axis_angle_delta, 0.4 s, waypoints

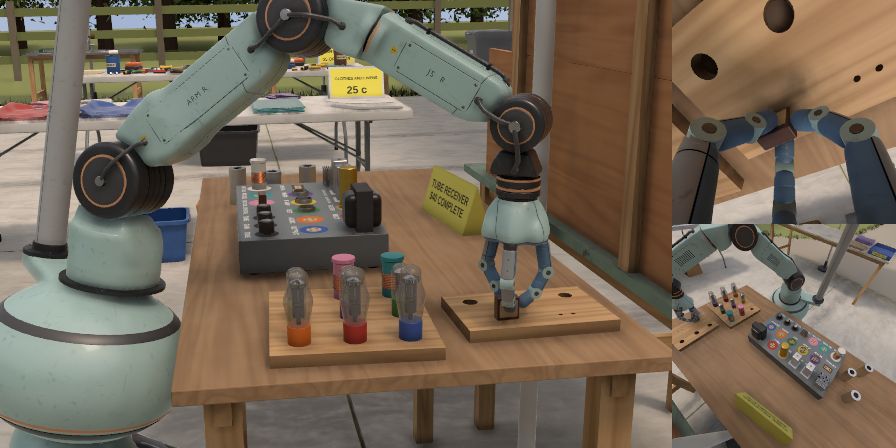R 366 -450 46, -1 1 -100, 13 -99 -1, 14, tips 0 -15 145, 13 8 144, -13 8 145. Base. Camera -421 -1279 459, 50 83 -26, 85 -52 -2

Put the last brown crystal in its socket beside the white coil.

position: 0.0 0.0 0.5; rotation: -0.22 -0.98 -0.01 0.5; gripper: 0.0; thumb: 0.0 0.8 -0.3; index: -0.8 -0.5 -0.4; middle: 0.9 -0.7 -0.5
base: 0.0 0.0 0.0
